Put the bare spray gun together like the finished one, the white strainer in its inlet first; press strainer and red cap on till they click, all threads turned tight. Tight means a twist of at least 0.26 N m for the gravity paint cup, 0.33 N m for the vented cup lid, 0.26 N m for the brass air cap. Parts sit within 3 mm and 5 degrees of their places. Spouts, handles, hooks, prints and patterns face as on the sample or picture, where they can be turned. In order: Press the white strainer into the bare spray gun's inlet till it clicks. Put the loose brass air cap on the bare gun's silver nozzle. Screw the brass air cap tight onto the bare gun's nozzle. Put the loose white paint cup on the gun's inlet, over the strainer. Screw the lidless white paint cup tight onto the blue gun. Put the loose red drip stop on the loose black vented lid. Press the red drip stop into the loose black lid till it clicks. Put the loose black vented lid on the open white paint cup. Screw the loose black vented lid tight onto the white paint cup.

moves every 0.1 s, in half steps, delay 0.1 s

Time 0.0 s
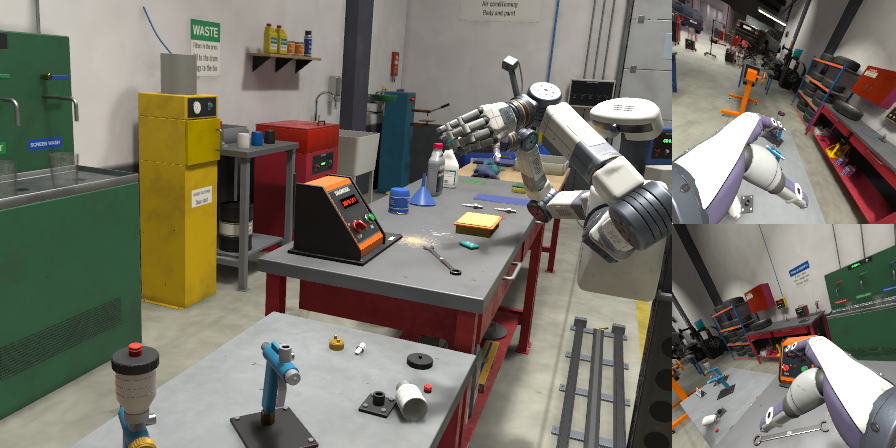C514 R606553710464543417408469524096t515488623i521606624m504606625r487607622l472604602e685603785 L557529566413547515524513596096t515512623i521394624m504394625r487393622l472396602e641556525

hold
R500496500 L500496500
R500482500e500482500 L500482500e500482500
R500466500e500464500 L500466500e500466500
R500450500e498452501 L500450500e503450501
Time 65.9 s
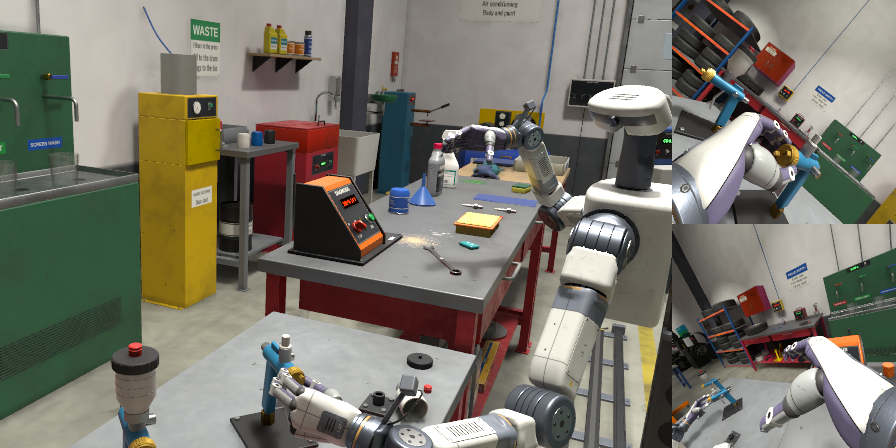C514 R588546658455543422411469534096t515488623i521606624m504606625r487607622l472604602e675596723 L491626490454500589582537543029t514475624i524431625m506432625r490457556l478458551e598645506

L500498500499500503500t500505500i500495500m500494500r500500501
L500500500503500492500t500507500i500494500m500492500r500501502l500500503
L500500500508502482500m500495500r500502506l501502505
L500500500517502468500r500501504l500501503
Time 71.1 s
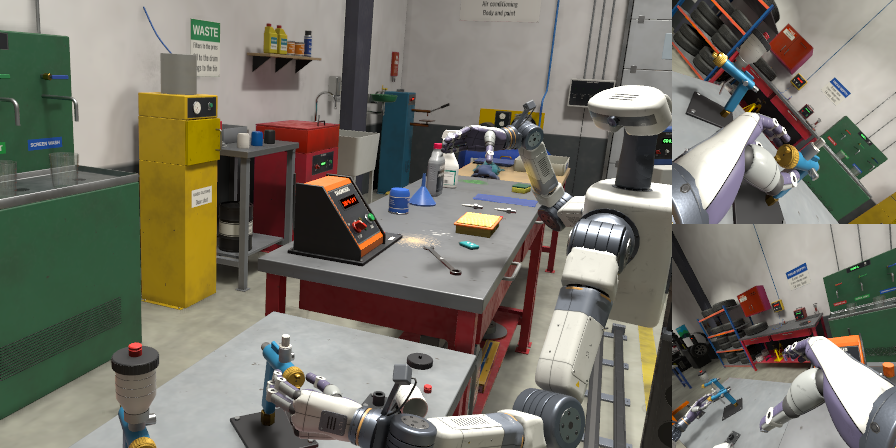C514 R588546658455543422411469534096t515488623i521606624m504606625r487607622l472604602e675596723 L491626490454500589589501546045t515483624i524423625m506423625r490460562l478460556e606643497

L500498500545500416500r500500502l500501502
L500500500547500411500r500500502
L500500500549500410500r500500502l500500501
L499500498547500411500r500500502
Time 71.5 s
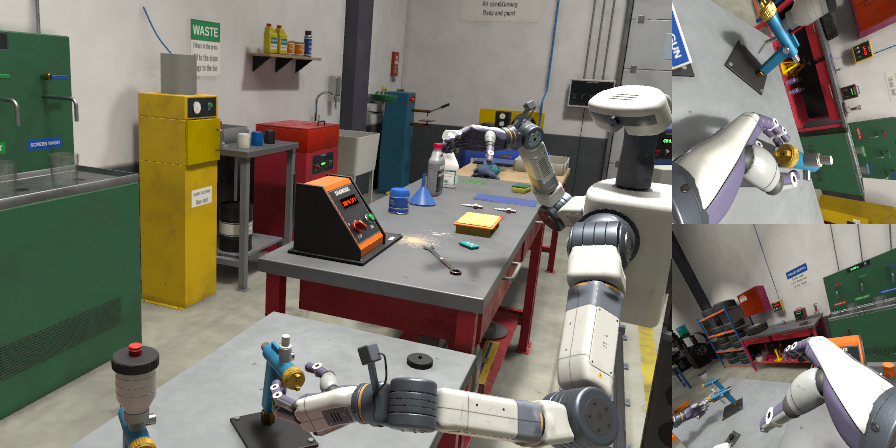C514 R588546658455543422411469534096t515488623i521606624m504606625r487607622l472604602e675596723 L491626490454500589570438536045t515483624i524423625m506423625r490460564l478461559e607629482

L497500499545500412500
L498500501545500412500
L498500501544500414500
L498500501542500420500t500498500i500502500m500502500
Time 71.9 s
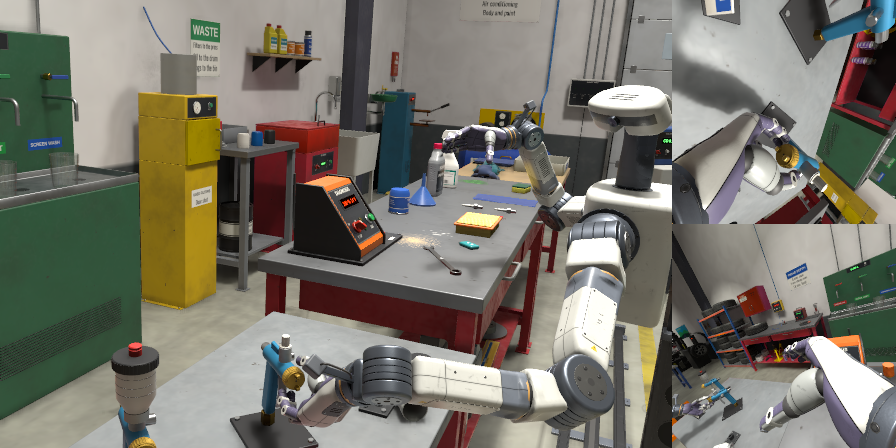C514 R588546658455543422411469534096t515488623i521606624m504606625r487607622l472604602e675596723 L491626491454500589525404512045t515483624i524423625m506423625r490460566l479461559e598616476

L499498498534500433500t500495500i500504500m500505500
L501498497526500449500i500504500
L502500499522500462500t500496500i500504500m500505500
L500500500516502470500t500496500i500504500m500505500e452466527
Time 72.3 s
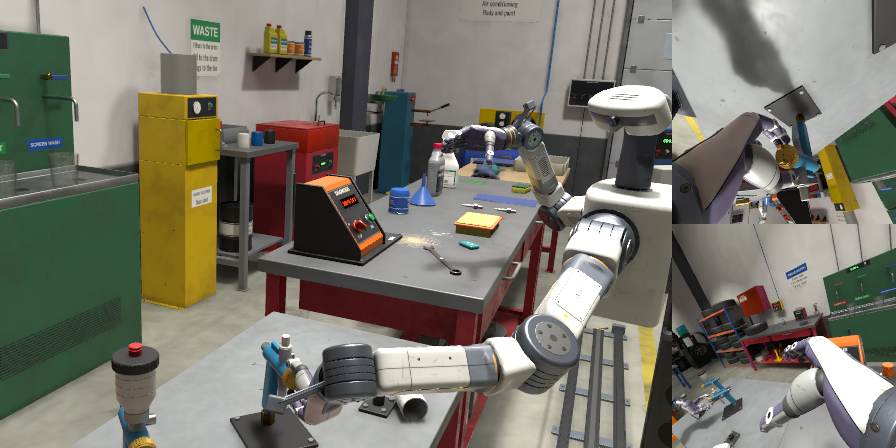C514 R588546658455543422411469534096t515488623i521606624m504606625r487607622l472604602e675596723 L491626490454500589477404488038t515480624i524427625m506427625r490460566l479461559e584602478

L500500500511502479500i500504500m500505500
L500498500506500487500t500496500i500504500m500505500
Lt500496500i500499500m500500499
Lt500498500i500501500m500502499
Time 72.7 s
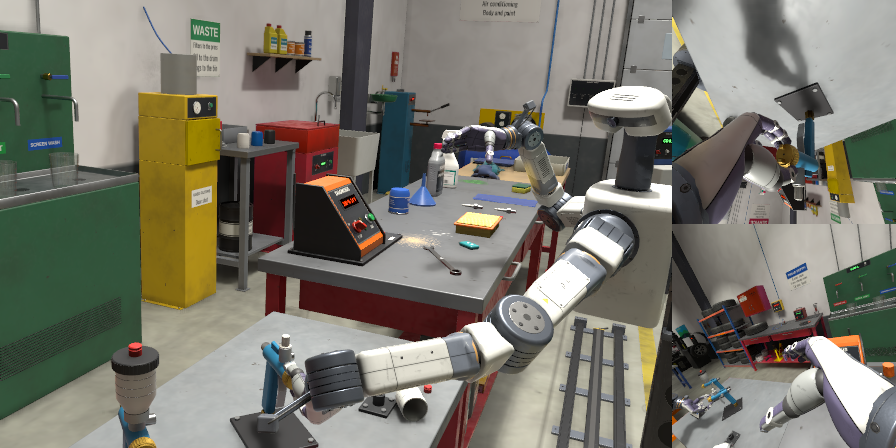C514 R587546658455543422411469534096t515488623i521606624m504606625r487607622l472604602e674596723 L491626490454500589461411479031t515476624i524430625m507431626r490460566l479461559e576597483

Lt501491498i499505499m499506498r500500498l500500499
Lt501483496i499510498m499511497r500500497l501500497
Lt502480494i498511497m499511496
Lt502479493i499511497m500511496r500500497l501499497
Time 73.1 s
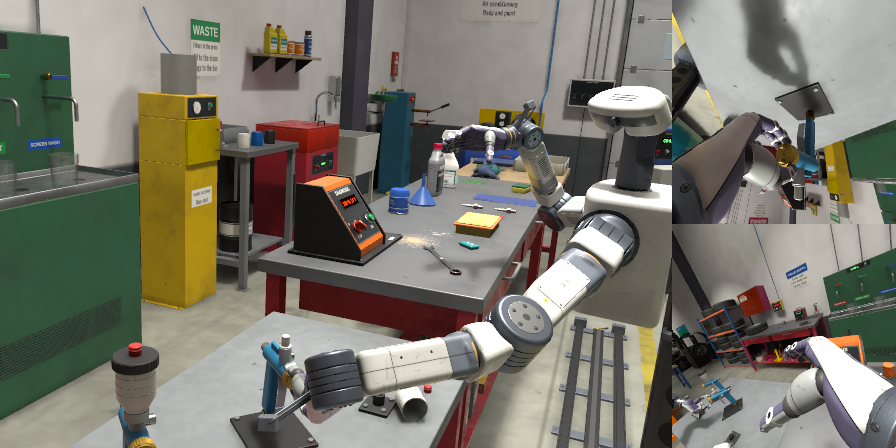C514 R588546658455543422411469534096t515488623i521606624m504606625r487607622l472604602e674596723 L491626490454500589461410479028t515474624i524431625m506432625r490460563l479461557e576597483

L500500500496500506500t504468488i498516495m500516494r500500497l501499497
L500500500492500514500t504467487i498517495
L500502500489500521500t504466486i497518494m499518493r500500497l500500498
L498502501485500527500l500500498e541524478
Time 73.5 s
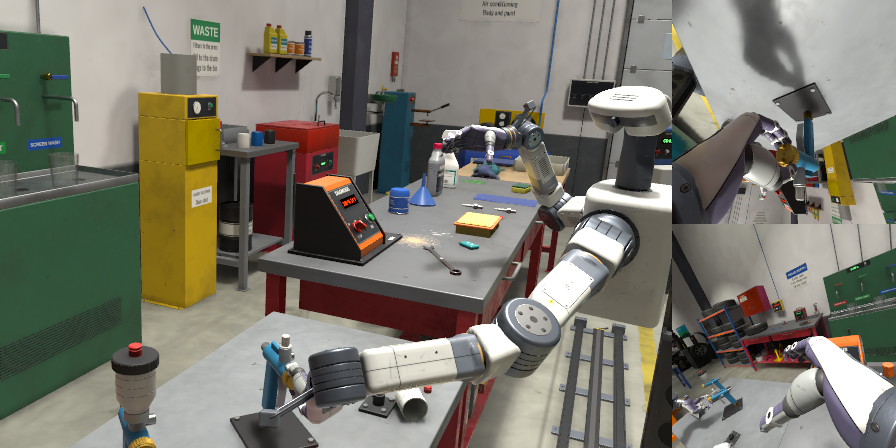C514 R588546658455543422411469534096t515488623i521606624m504606625r487607622l472604602e674596723 L491626490454500589468407483026t516474624i524432625m506433625r490460560l479460554e581598479

L498502501483500532500e544540485
L498502501477500545500t502466486r500499498l500499498
L498502501468500562500e568568489
L500500500460500575500
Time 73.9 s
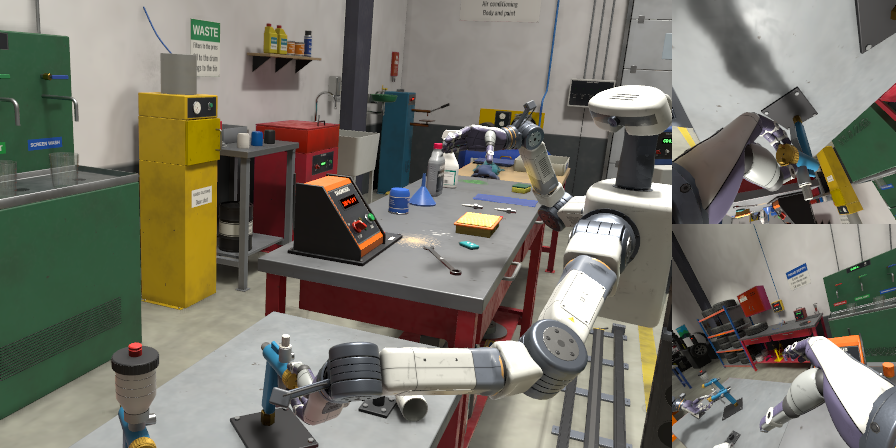C514 R588546658455543422411469534096t515488623i521606624m504606625r487607622l472604602e675596723 L491626490454500589494400497026t516474624i523432625m505434625r490460558l479460552e588605477

L500500500457500583500r500499499l500499499
L500500500454498586500
L500500500453498589500
L500500500455500588500t501466486m501516493r499499499
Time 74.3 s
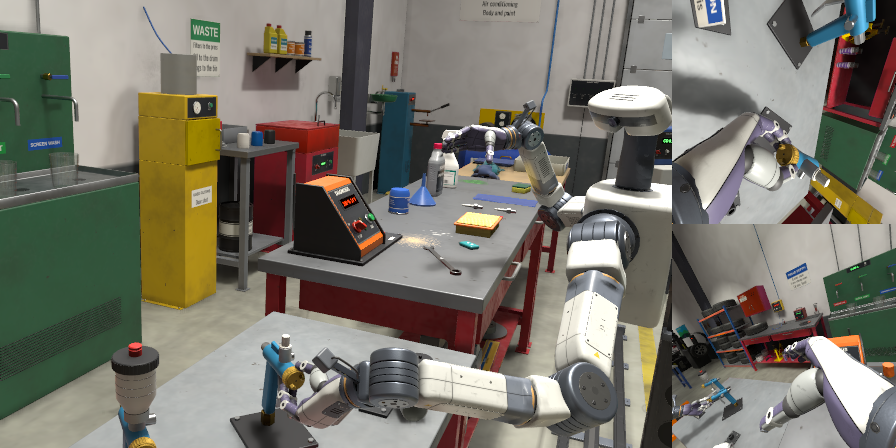C514 R588546658455543422411469534096t515488623i521606624m504606625r487607622l472604602e674596723 L491626490454500589549417526026t516473624i523432625m505434625r490459557l478458551e602622478

L498500501454500591500
L500500500456500586500
L500498500460498575500
L498498501465498565500t498466486i499519494r500499500
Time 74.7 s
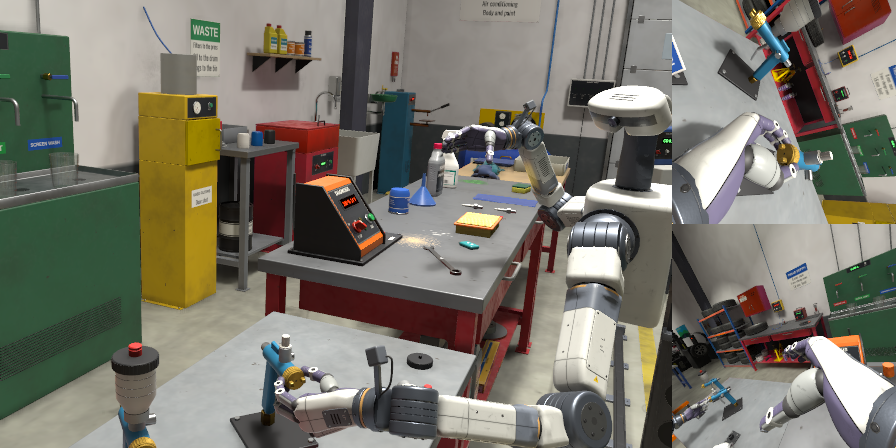C514 R588546658455543422411469534096t515488623i521606624m504606625r487607622l472604602e674596723 L491626490454500589585470544026t519473624i523431625m505434625r490458556l478458551e608638490

L500496500471500554500
L500494500478500543500t493466486m500514494
L500494500484500532500
L500492500490500523500t488466485
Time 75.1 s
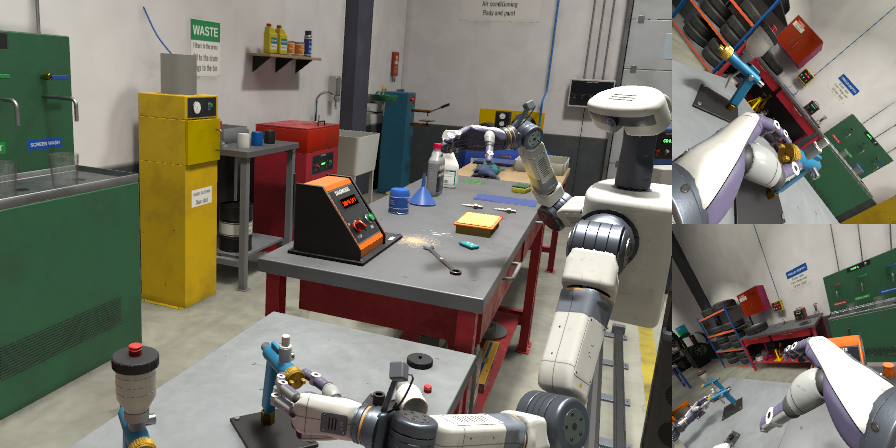C514 R587546658455543422411469534096t515488623i521606624m504606625r487607622l472604602e674596723 L491627490454501589588510546024t525473624i524432625m504437624r490457556l478458551e603645502

Lt486466485
hold
Lt484466485m502511495
hold
Lt489469488i498516496m502510496
Lt494488497i499507498m501504498
Lt500501500i500499500m500499500
Lt500503500i500497500m500497500
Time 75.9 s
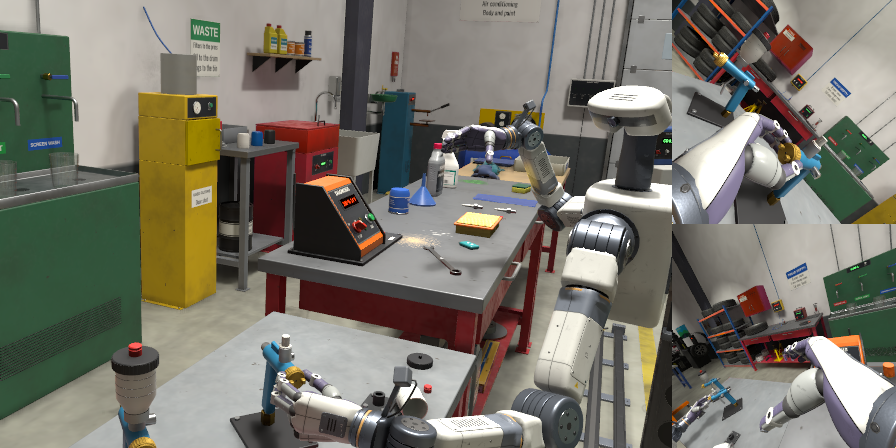C514 R587546658455543422411469534096t515488623i521606624m504606625r487607622l472604602e674596723 L491627490454500589588514546024t525473624i524431625m503437625r490457556l478458551e602645503

Lt499504500i500495500m500495500
L503498501t496510500i500490500m501488500r500502503l500501503
Lt493509500i500495500m501487500r500503504
Lt492505500m503491500r500502506l501502506
